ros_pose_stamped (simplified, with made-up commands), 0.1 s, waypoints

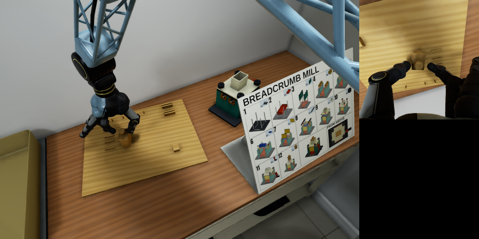R 758 327 95, 2 4 -100, 44 90 4, 42, tips 0 -34 176, 30 125 157, 0 31 178, -30 122 159. Base. Camera 220 311 653, 62 -25 -74, -45 -89 -8
pose: {position: {x: 0.7576, y: 0.3271, z: 0.0952}, orientation: {x: 0.226, y: 0.974, z: 0.020, w: 0.005}}
gripper: {position: 0.0416}
thumb: {thumb_x: 0.0000, thumb_y: -0.0336, thumb_z: 0.1762}
index: {index_x: 0.0303, index_y: 0.1246, index_z: 0.1570}
middle: {middle_x: 0.0000, middle_y: 0.0313, middle_z: 0.1781}
ring: {ring_x: -0.0303, ring_y: 0.1222, ring_z: 0.1592}
base: {forward: 0.0000, left: 0.0000, turn_left: 0.000}

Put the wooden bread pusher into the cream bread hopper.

pose: {position: {x: 0.7577, y: 0.3267, z: 0.0929}, orientation: {x: 0.222, y: 0.975, z: 0.020, w: 0.005}}
gripper: {position: 0.0421}
thumb: {thumb_x: 0.0000, thumb_y: -0.0335, thumb_z: 0.1763}
index: {index_x: 0.0303, index_y: 0.1248, index_z: 0.1574}
middle: {middle_x: 0.0000, middle_y: 0.0323, middle_z: 0.1773}
ring: {ring_x: -0.0303, ring_y: 0.1258, ring_z: 0.1562}
